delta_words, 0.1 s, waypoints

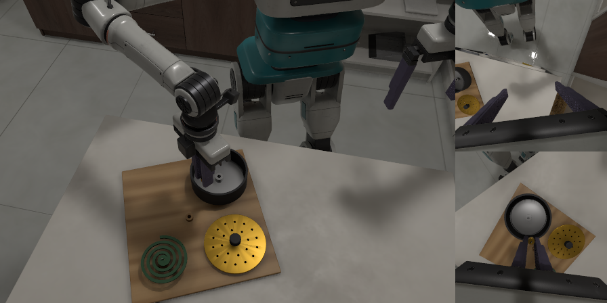R -51 710 443, -1 100 -1, 62 0 -79, 17. L 399 551 538, 0 100 0, 98 0 19, 128. Base. Camera 813, 0 81 59, 100 0 0

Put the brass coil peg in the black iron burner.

R right 30 down 22 away 43 tipaway 1 close 17 B500500500
